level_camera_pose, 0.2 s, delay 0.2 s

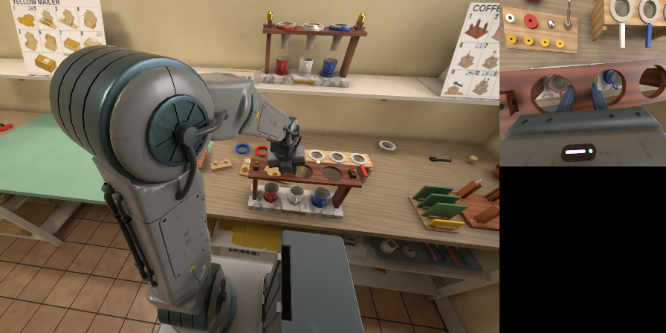R 135 481 444, 25 94 23, 97 -23 -12, 30. Base. Head -83 46. Camera 1533, 0 72 70, 100 0 0
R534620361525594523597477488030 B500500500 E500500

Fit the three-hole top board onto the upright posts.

R534624361526594523596476489000
